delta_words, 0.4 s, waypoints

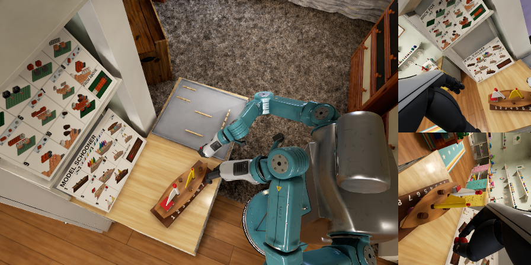R 12 1043 463, -45 82 37, -63 1 -77, 3, tips 15 34 124, 16 59 125, 7 44 66. L 90 702 218, 0 100 0, 100 0 -7, 96, tips 15 12 123, 21 -106 124, 4 -106 125. Base. Camera 1273, 0 88 47, 100 0 0

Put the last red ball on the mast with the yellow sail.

R left 30 up 18 near 80 ccw 11 close 3t500504499i500495499m500500501 L right 0 tipaway 0 B500500500
